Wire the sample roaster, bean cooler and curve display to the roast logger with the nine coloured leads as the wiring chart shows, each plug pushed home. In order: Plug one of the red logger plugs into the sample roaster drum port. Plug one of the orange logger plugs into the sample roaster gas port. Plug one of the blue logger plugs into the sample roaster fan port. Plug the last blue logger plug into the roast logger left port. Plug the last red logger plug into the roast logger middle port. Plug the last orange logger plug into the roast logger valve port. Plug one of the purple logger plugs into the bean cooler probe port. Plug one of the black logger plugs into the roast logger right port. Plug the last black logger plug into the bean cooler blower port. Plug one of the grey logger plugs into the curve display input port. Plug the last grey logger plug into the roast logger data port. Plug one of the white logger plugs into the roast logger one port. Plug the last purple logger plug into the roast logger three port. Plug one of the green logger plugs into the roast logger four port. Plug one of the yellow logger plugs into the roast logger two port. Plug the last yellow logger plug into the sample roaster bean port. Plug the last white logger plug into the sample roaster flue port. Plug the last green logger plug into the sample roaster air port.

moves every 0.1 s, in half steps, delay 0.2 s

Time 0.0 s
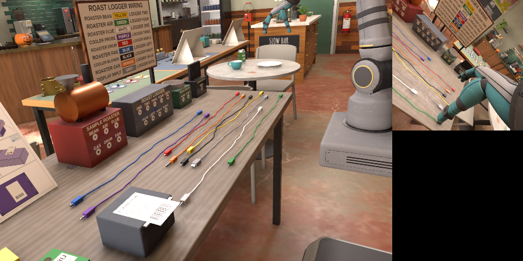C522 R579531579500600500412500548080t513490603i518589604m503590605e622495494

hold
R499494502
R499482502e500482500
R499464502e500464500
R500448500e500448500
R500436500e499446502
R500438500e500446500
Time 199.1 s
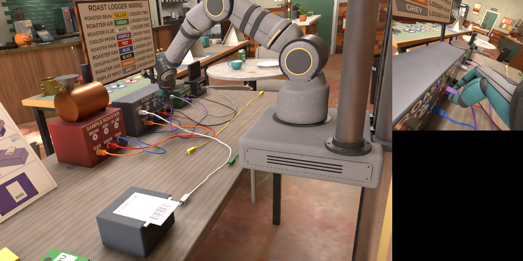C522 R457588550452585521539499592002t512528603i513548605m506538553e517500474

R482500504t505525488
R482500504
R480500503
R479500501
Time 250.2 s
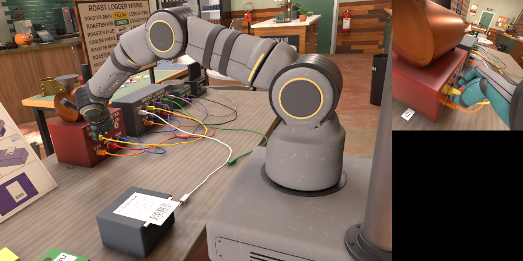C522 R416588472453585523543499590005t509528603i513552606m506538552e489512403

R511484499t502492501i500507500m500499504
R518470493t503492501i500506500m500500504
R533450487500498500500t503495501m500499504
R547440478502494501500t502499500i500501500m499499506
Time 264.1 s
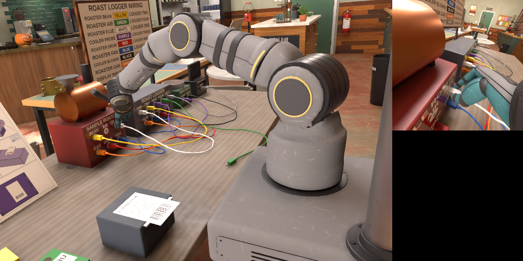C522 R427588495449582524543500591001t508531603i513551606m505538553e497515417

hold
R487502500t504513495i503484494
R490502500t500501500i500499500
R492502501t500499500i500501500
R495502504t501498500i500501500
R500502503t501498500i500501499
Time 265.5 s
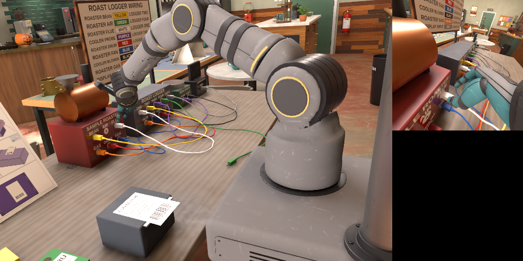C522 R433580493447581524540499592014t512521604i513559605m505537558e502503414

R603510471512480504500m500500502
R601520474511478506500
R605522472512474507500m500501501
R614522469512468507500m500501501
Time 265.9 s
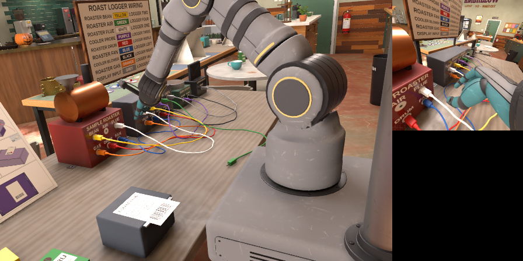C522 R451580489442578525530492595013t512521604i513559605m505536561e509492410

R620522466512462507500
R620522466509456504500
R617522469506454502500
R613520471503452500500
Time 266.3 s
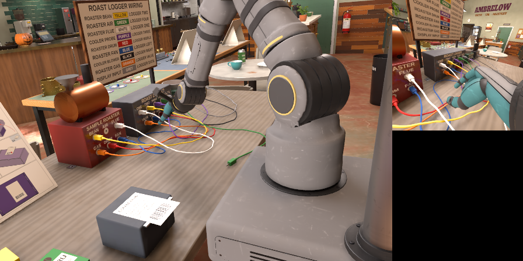C522 R470584484436574519511485598014t512521604i513558605m505537562e525489417

R608518474501452496500
R604518476499452494500
R597518479496452492500
R594518479496454492500
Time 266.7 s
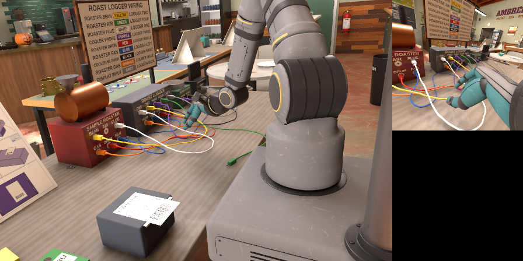C522 R488587478434575502484484597014t512521604i513558605m505537562e541489421

R592518482496454489500
R591518484496454489500
R585516484494454488500
R583516483494454488500
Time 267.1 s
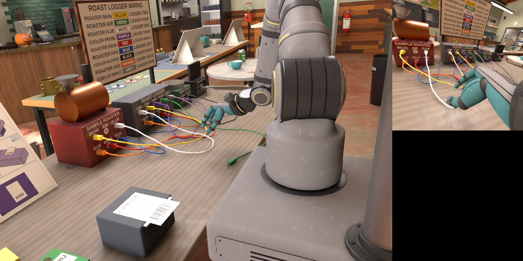C522 R504590474440578483459487590014t512521604i513558605m505537562e550490422

R579516482493454487500e521522516
R576516483493456487500
R568514484493460490500
R557510485494466491500
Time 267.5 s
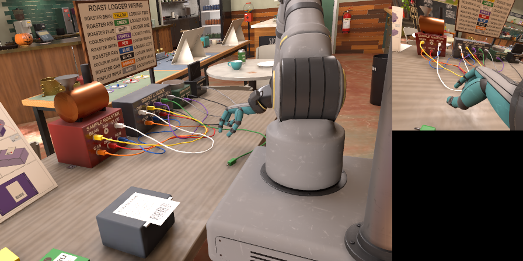C522 R518593471452581466436494577014t512521604i513558605m505537562e554494424

R541508489496474492500
R529506492496482495500
R515504497498490496500
hold
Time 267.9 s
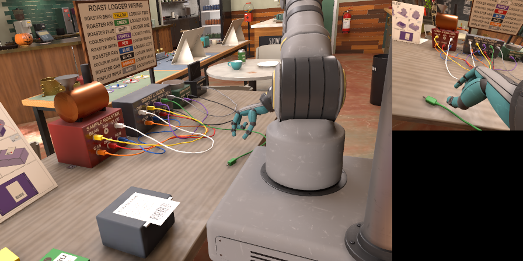C522 R527595468462582457424499565014t512521604i513558605m505537562e554497426

R500500500
hold
hold
R490510490
R480522480500502500500
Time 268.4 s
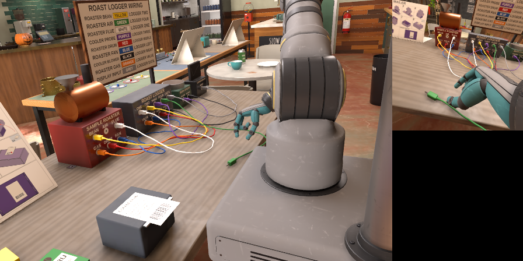C522 R528595468463582456423500564014t512521604i513558605m505537562e554497427

R468538466
R462548458500504500500
R464552458
R468550463
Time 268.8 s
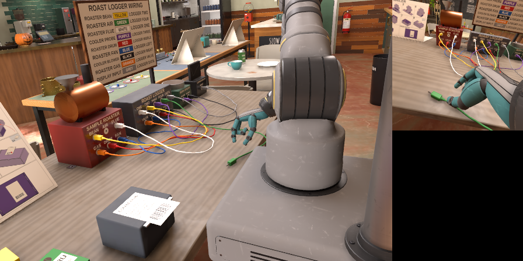C522 R524600463463582456424500564014t512521604i513558605m505537562e554498427

R476544472
R483536482
R490522490
hold
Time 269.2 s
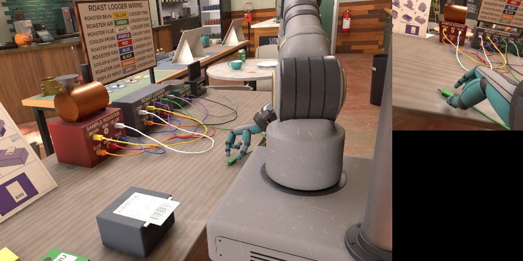C522 R519608458462582456424500565014t512521604i513558605m505537562e554501430

hold
hold
R500500500
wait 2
R500502500t500502500i500497500
Rt500504500i500495500
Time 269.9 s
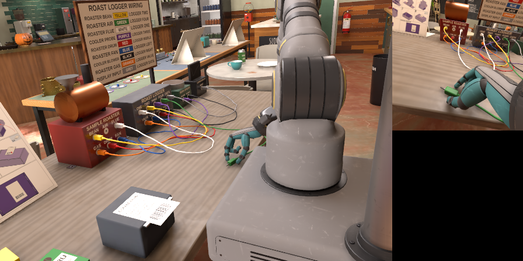C522 R519609458462582457424500565014t512521604i513558605m505537562e554502430

R499502502i500495500
R497502500t500504500i500495500
Rt500503500i500495500
R498500499t500503500i500495500
R500498500t500504500i501494500
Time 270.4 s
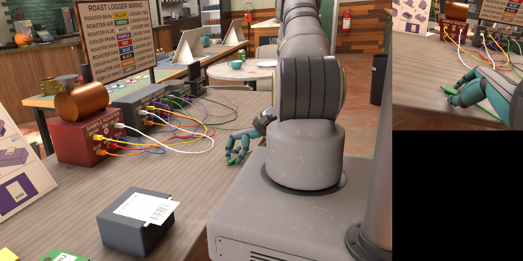C522 R519610458462582457424500565007t513525604i513553605m505537562e554502430

R500494500t500500501i500498500
R500482500t500504499i501494498
R497466500t501509497i502491496m500500497e502474481
R497442500500502500500t501507498i501495498
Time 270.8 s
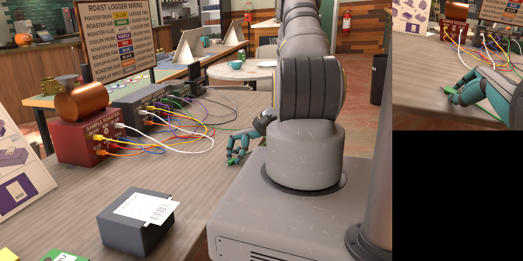C522 R519609458462582457424500565005t513525605i513550606m505537562e554501430

R492424501500504500500t501508498i501494499
R474416505500512503500m500500497
R451422508501522506500i501493498
R429442514501534508500i501492497m500500497
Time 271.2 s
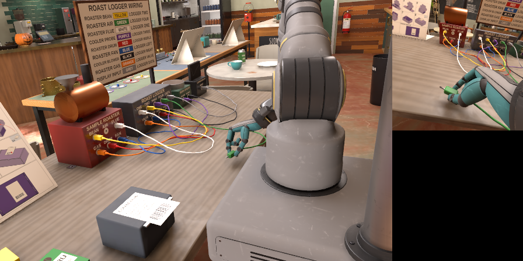C522 R518600458462582457425500566003t513527604i514549606m505537559e552493424

R417462517503540510500m500500497
R408478518503544510500
R405486518504544508500
R405488518504546508500t501509497i501491497m500500498
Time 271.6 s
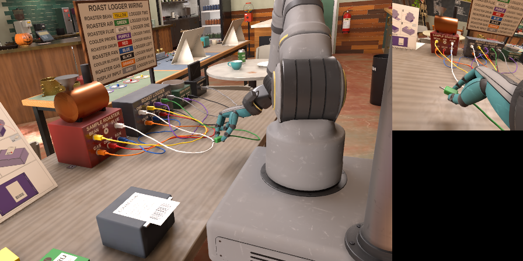C522 R506590460451581467439496579003t513527604i513549606m505537556e549487418

R405488518502546507500t501511497i502490497
R405486518502548507500t501512496i502488496m500501498
R404486517502548504500t501513496i502487495
R402488516499548502500t501514495i502485494
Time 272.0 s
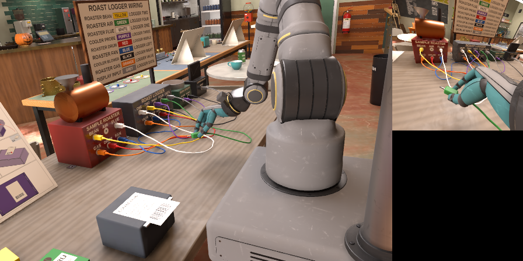C522 R490588464441578482462492592003t513527604i513549606m505537554e543485416

R401488517497548500500
R403488519497548498500
R403486519497546498500t502514496
R401484520495546496500
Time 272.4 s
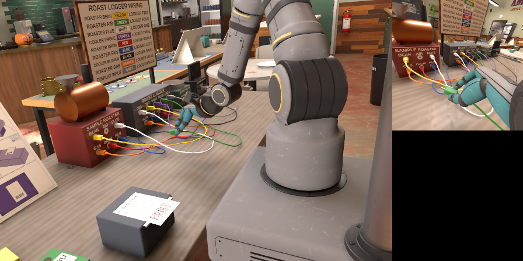C522 R474586468437578498488493599003t513527604i513548606m505538553e531484414

R400484519494546495500
R400484519494548495500
R398486518494546495500e398530449
R394490520494544495500e407542464
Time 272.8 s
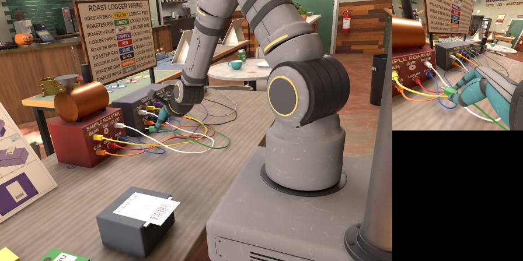C522 R458583472440579512515496599003t513527604i513548606m505538553e515486407

R396500521494538495500e420556486
R407518522495528496500
R422532523497516498500
R443534522498508499500
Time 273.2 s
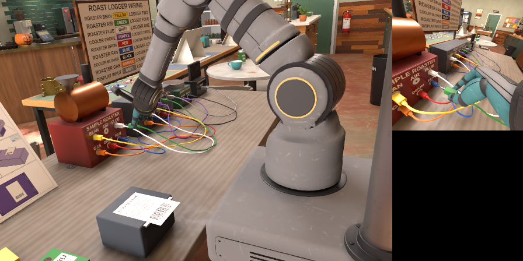C522 R441582476446581523538499592003t513527605i513548606m505538553e501494403

R458528518
R476518512
Rt502512496i502488496
Rt501508498i501492498
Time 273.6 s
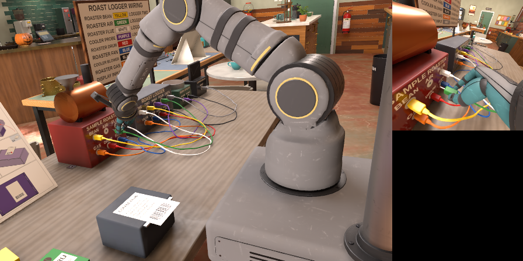C522 R432588479449582524543500590003t513527605i513548606m505538553e496502407

Rt501507498i501494498
Rm500499501
hold
hold
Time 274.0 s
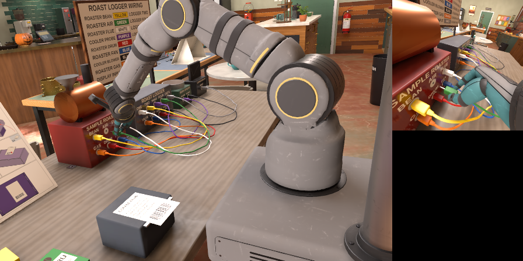C522 R431588479448582525543500590004t513527605i513549606m505538553e496503407

hold
R502498501
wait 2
R490498507498498496500
R480496513496498492500
R475496516496498492500
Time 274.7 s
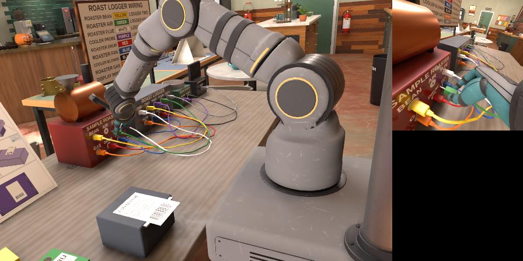C522 R431588480449582524543500590003t513527604i513549606m506537554e496503407

R476498515496498495500
R477498513
R480500510
hold
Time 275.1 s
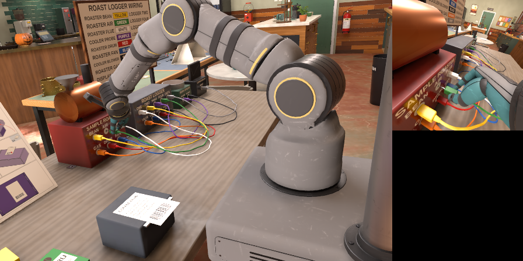C522 R427588482451585522542500591003t513527604i513549606m506537554e495507410

hold
Rt502508498i501491497
Rt503509498i502489497
Rt503510497i502488496m500501499
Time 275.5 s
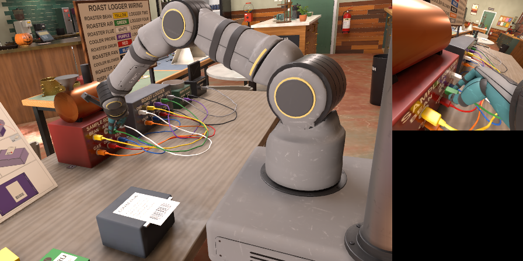C522 R426588483452585522542500591003t512527604i513549606m506537554e495508411

Rt503512496i502487495
R494498501t504519492i504480491
R490498500t505527488i506473486
R487500500
R484500501t505527488i506473486
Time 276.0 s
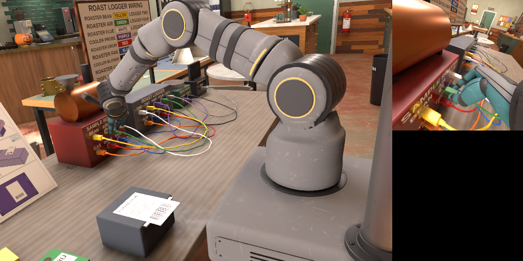C522 R425588483452585522542500591003t512528604i513549606m506538553e495509411

R483500499
R483500499
R482500501
R479500501
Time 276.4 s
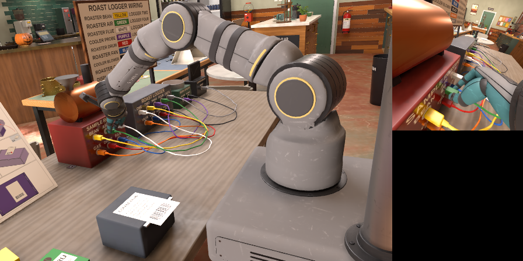C522 R424588483452585522542500591002t512529604i513549606m506538553e494510411

R478500503
R478500503
R476500505
R478500506
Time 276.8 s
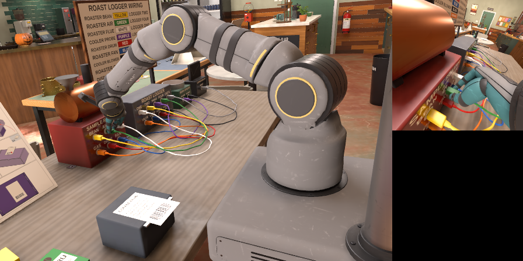C522 R423588483452585522542500591002t510529604i513549606m506538553e494512412

R479498501
R477498497
R481500495t507525488i506472485
R485500496
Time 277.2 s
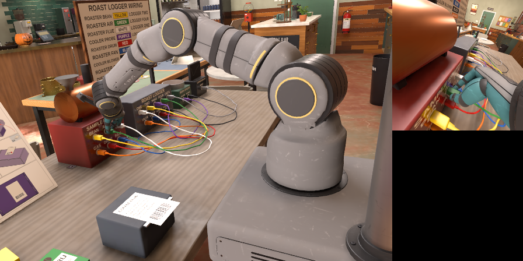C522 R422588484452585522542500591002t509529604i513549606m506538553e494513412

R487500497
R488500499
hold
hold
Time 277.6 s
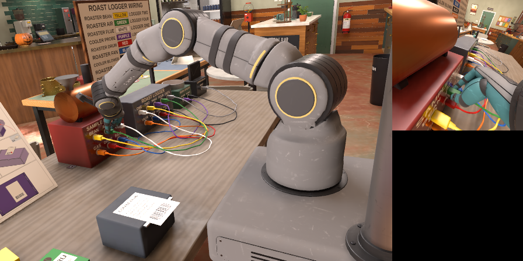C522 R422588484452585522542500591001t508530603i513550606m506538553e494513412

hold
R488498499t504513496i503484494
R490498500t500501500i500499500
R493500502t500499500i500501500
R495500504t501498500i500501500
R500500503t501498500i500501500
R506498502t501497500i500502500
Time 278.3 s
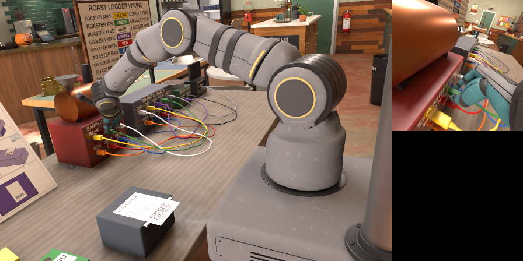C522 R421588484452585522542500591004t508529603i513553607m506538553e494513412

R508488499t502491500i500508499m500499503
R514476495t503491501i500508499m500500504
R522458491t503493501i500506499m500499506
R529446489i500502500m500500505
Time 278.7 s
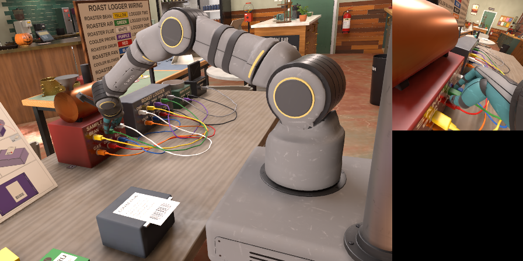C522 R422587484451584522541500591011t509523604i513557606m506538554e494511412

R535440487m500500504
R537440485t501500500m500500503
R534450486
R527464488
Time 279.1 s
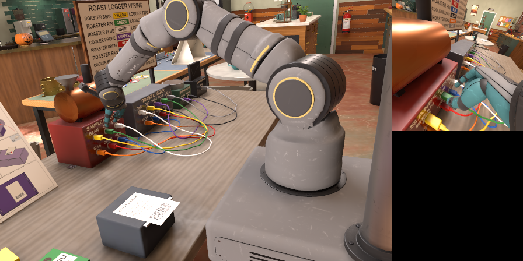C522 R426579482451584522541500591018t512518604i513561606m506537560e499501409

R516480492m500500501
R508490496
hold
hold
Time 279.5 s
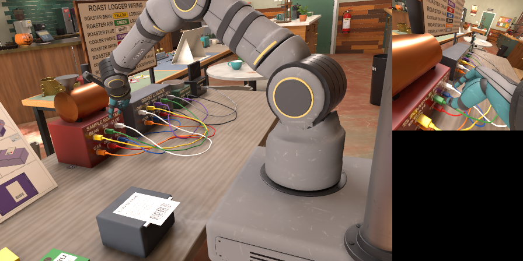C522 R431573480451584522541500591017t512519604i513561606m506537562e502496408

hold
R514492495t500498500i500502499
R527484488t500492500i500507499
R549472479t501486500i500513500
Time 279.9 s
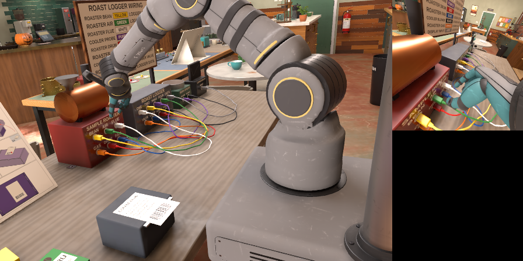C522 R431572480451585522541500591018t512518604i513561606m506537562e503495408

R565462471t501483500i500517500
R581454464t500481500i500518500
R590448458t500482498i500517498
R590450458t500488498
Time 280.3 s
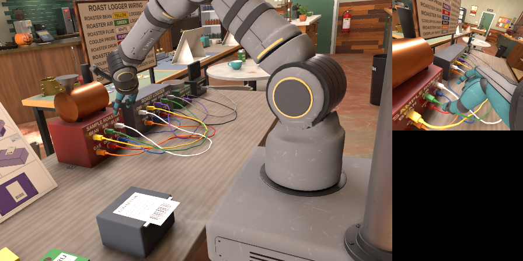C522 R441567475451584522541500591043t513501605i513578605m506537562e510487403

R582454462
R566466470
R549474479t500499500
R529486489
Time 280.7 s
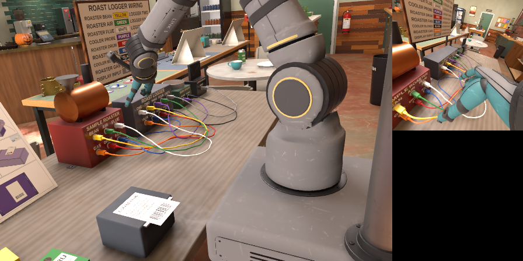C522 R454559469451584522541500591060t513490603i513589604m506537562e521477394

hold
hold
R500500500
hold
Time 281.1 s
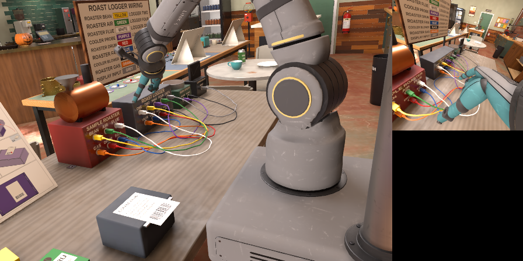C522 R458557467451584522541500591061t513489603i513589604m506537562e524476392

hold
hold
hold
hold
